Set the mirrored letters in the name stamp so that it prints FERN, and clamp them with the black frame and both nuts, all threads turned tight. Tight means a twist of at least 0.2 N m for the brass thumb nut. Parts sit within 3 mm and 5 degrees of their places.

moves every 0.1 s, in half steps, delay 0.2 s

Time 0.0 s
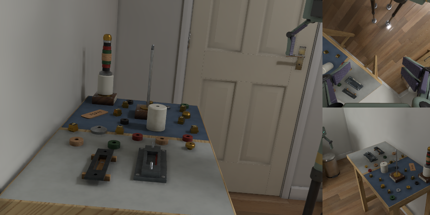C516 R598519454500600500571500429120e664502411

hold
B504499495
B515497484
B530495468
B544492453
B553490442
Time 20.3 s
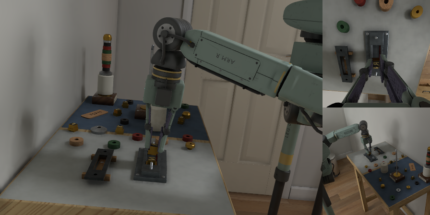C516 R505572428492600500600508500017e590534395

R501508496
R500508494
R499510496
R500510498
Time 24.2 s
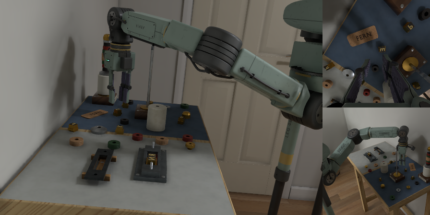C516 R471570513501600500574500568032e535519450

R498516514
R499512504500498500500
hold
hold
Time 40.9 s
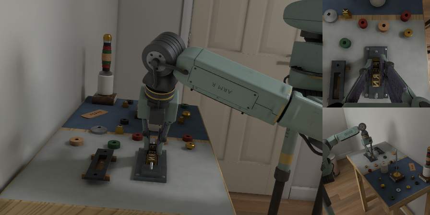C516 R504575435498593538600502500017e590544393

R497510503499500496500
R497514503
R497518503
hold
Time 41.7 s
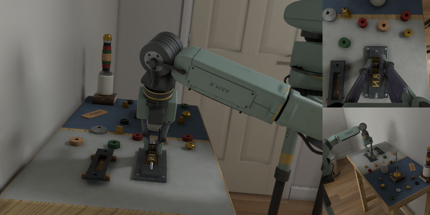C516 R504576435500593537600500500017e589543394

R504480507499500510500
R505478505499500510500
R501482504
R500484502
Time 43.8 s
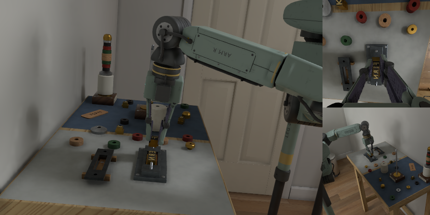C516 R505571437493600505600507500017e589529397

R501508496
R501510494
R501510496
R499510498
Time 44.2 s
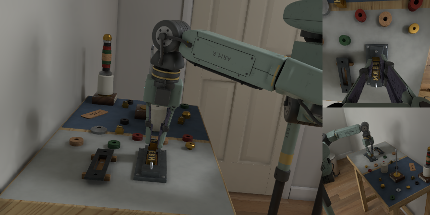C516 R505573437493600506600507500017e589530396

R498510500
R496508501499500496500
R496508501500500492500
R496512501501500490500
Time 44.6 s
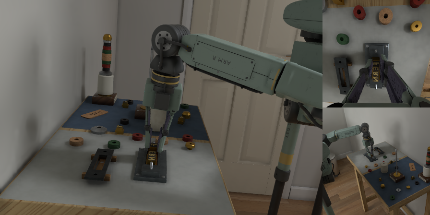C516 R504575436493600506600507500017e588531396

R496516501500500492500
R498518501
R500500500500500502500
hold
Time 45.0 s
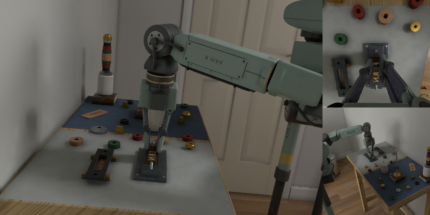C516 R504575436500600506600500500017e585530397

hold
hold
hold
hold
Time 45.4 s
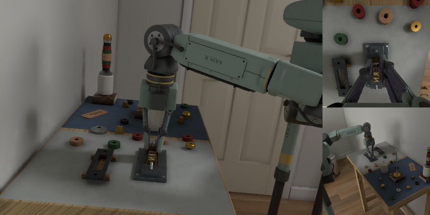C516 R504575436499600506600501500017e586530397

R500502502
R500506502
R498510501500498498500
R498514501
R500516502
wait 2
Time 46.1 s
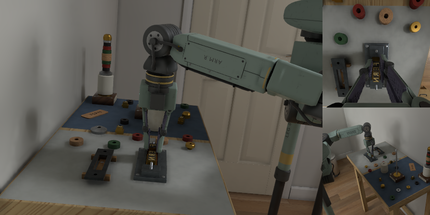C516 R504575436499600506600501501017e585530397

R501500502500500502500
R503488503500500506500
R505480505499500510500
R505478505499500510500
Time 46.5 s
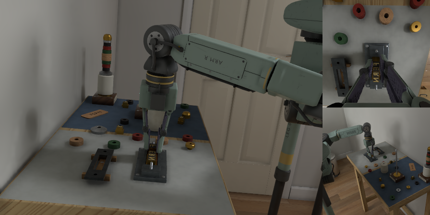C516 R504575437498600505600502501017e587530397

R501480502500500506500
R501482502
hold
hold
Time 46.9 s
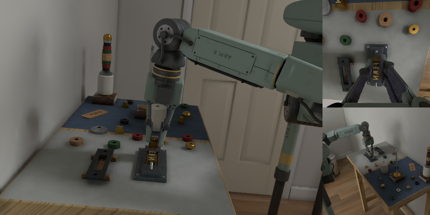C516 R505570438492600505600508501017e589529397

hold
hold
R500504500504502499500
R498508500508502500500
R498510500
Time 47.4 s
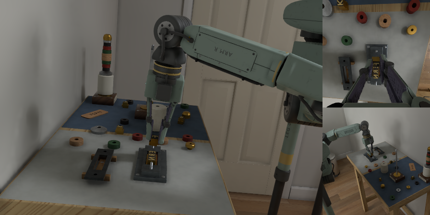C516 R505570438492600506600508500017e589529397

R500510498
R501510496
R501510494
R499510496
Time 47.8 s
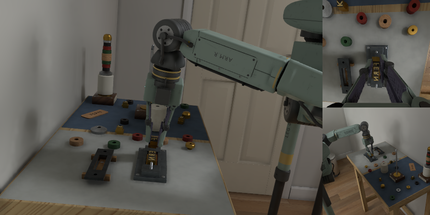C516 R505572437492599509600508500017e590531396

R499510498
R498510500500500498500
R498510500
R498508500499500496500
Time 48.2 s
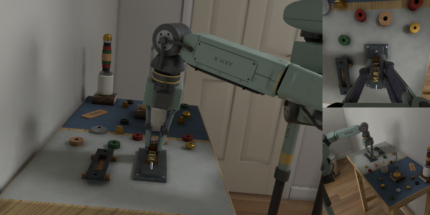C516 R504574437493599509600507500017e590532395

R496508501500500492500
R496512501501500490500
R496514501500500492500
R498516501
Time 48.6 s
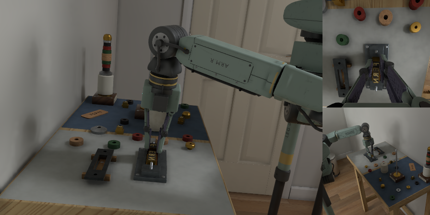C516 R504575436497600509600503500017e586532396

R500500500499500504500
hold
hold
hold
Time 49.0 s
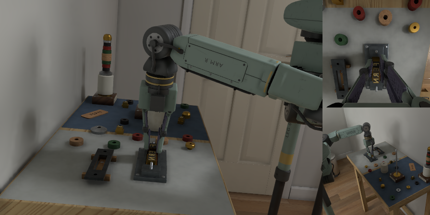C516 R504575436498600509600502500017e587532396

hold
hold
R500502502500500498500
R500506502501500496500
R498510501501500496500
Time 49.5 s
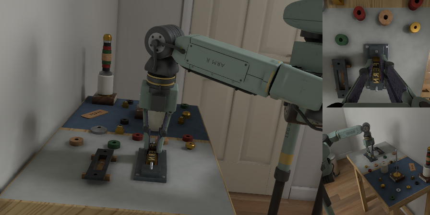C516 R504575436498600509600502500017e586532397

R498514501
R500516502
hold
hold
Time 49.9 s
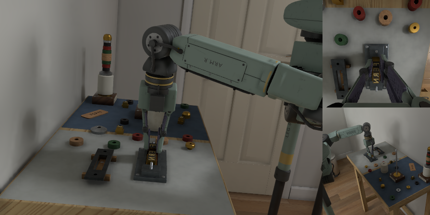C516 R504575436500600510600500500017e586532397

R500504502
R500492500
R501486502493500502500
R501482504482500506500
R503486505476500506500
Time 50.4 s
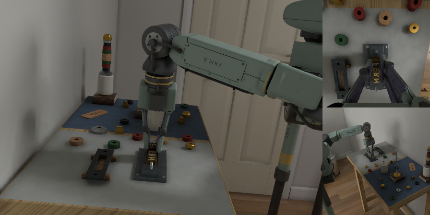C516 R504574437499600508600501500017e586531397

R503490505474498506500
R503494505474498506500
R501494504476500506500
R501496502483500504500
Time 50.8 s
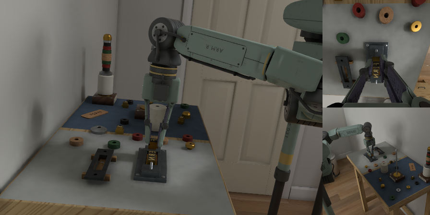C516 R504572438494599487600506500017e585523400

R501498502487500503500
hold
hold
hold
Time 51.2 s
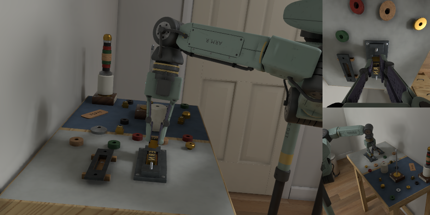C516 R505571438493597479600507499017e584519402

R500502498
R500504498498498500500
R500506498496498499500
R500508500
R500508498
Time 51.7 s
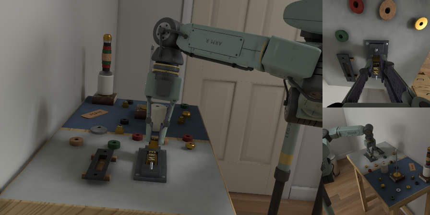C516 R505572438493597478600507500017e584519402

R501508496
R501508496
R500510498
R498510500
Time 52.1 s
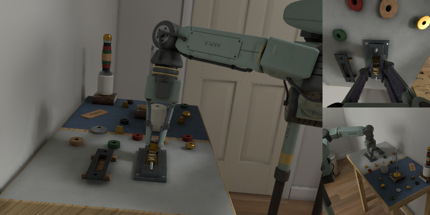C516 R505574437493597477600507500017e584520402

R496510499
R496508499501500496500
R496508501500500492500
R498508501499500489500
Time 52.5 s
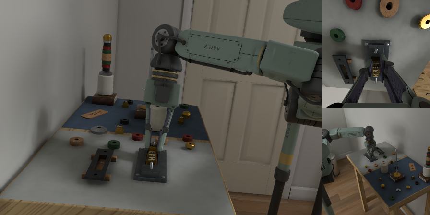C516 R504576437494597477600507500017e583521402

R498508501500500492500
R498506500
R498506500
hold
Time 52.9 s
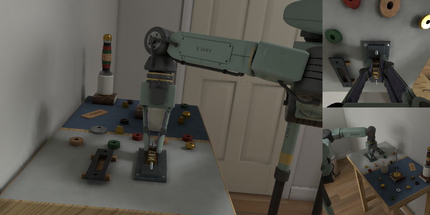C516 R504577437500597478600500500017e580521403

hold
R500500500500500500500
hold
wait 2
R498504500500500500510
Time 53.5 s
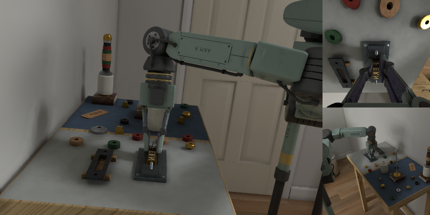C516 R504577437501598478600500500017e580521403

R498504500500500500507
R498494500
R499482498500500500533
R483464487502500500500
R463456476508500500500
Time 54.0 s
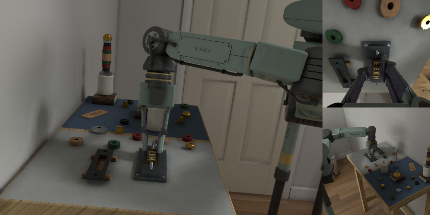C516 R503576437501598478600499500024e580520403

R434470460515500500500
R416490448518500501500
R411500444520500501500
R416504448518500501500
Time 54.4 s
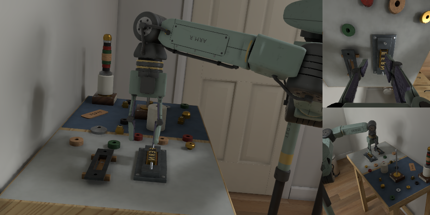C516 R493569431501599486600499500053e574523405

R432514458514500502500
R450524471510500502500
R471526482
R489522493
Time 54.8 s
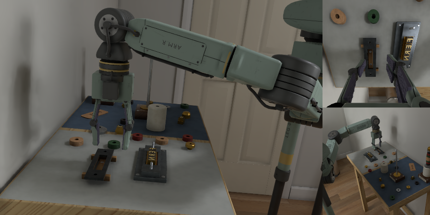C516 R478571421501600499600499500054e564529409

R498512500500500502500
hold
hold
hold
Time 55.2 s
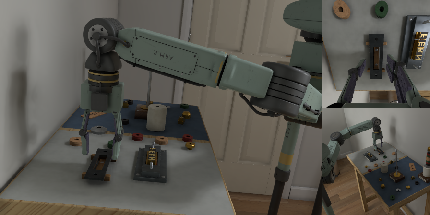C516 R475574419500600500600500500054e563530409

R502514500
R502526500500500500496
R500530500
R500524500
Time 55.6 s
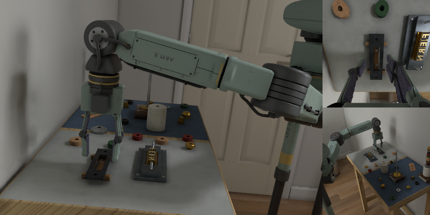C516 R475577419500600500600500500054e563531408

R500514500
hold
hold
R500498502500500500481
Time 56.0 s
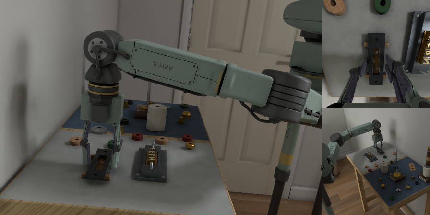C516 R475581419500600500600500500050e564533407

hold
R500500500
hold
hold
